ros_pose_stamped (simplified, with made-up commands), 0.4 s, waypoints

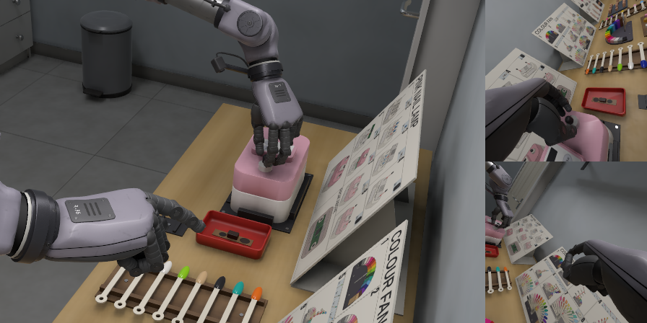R 329 -200 293, 35 33 -88, 64 60 48, 0, tips 32 78 95, 26 110 122, 5 41 64, -11 37 59, -27 36 54. L 324 326 135, 0 0 -100, -71 70 0, 26, tips 15 -26 124, 22 -68 126, 5 -67 125, -11 -40 64, -27 -38 58. Base. Camera 539 -686 759, -21 82 -53, 95 30 10
right_pose: {position: {x: 0.3292, y: -0.2002, z: 0.2925}, orientation: {x: 0.386, y: 0.888, z: 0.228, w: 0.100}}
right_gripper: {position: 0.0000}
right_thumb: {thumb_x: 0.0325, thumb_y: 0.0778, thumb_z: 0.0948}
right_index: {index_x: 0.0264, index_y: 0.1101, index_z: 0.1218}
right_middle: {middle_x: 0.0050, middle_y: 0.0405, middle_z: 0.0638}
right_ring: {ring_x: -0.0112, ring_y: 0.0374, ring_z: 0.0586}
right_little: {little_x: -0.0268, little_y: 0.0360, little_z: 0.0543}
left_pose: {position: {x: 0.3240, y: 0.3258, z: 0.1352}, orientation: {x: 0.385, y: -0.923, z: 0.001, w: 0.001}}
left_gripper: {position: 0.0260}
left_thumb: {thumb_x: 0.0150, thumb_y: -0.0265, thumb_z: 0.1244}
left_index: {index_x: 0.0223, index_y: -0.0677, index_z: 0.1255}
left_middle: {middle_x: 0.0050, middle_y: -0.0673, middle_z: 0.1251}
left_ring: {ring_x: -0.0113, ring_y: -0.0398, ring_z: 0.0638}
left_little: {little_x: -0.0271, little_y: -0.0377, little_z: 0.0579}
base: {forward: 0.0000, left: 0.0000, turn_left: 0.000}

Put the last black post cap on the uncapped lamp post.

right_thumb: {thumb_x: 0.0324, thumb_y: 0.0786, thumb_z: 0.0947}
right_index: {index_x: 0.0267, index_y: 0.1102, index_z: 0.1217}
right_middle: {middle_x: 0.0050, middle_y: 0.0405, middle_z: 0.0637}
right_ring: {ring_x: -0.0111, ring_y: 0.0372, ring_z: 0.0584}
right_little: {little_x: -0.0267, little_y: 0.0360, little_z: 0.0542}
left_pose: {position: {x: 0.3239, y: 0.3258, z: 0.1421}, orientation: {x: 0.385, y: -0.923, z: 0.001, w: 0.001}}
left_gripper: {position: 0.0264}
left_thumb: {thumb_x: 0.0150, thumb_y: -0.0267, thumb_z: 0.1244}
left_index: {index_x: 0.0224, index_y: -0.0683, index_z: 0.1255}
left_middle: {middle_x: 0.0050, middle_y: -0.0677, middle_z: 0.1249}
left_ring: {ring_x: -0.0115, ring_y: -0.0396, ring_z: 0.0652}
left_little: {little_x: -0.0272, little_y: -0.0378, little_z: 0.0591}
base: {forward: 0.0000, left: 0.0001, turn_left: 0.000}
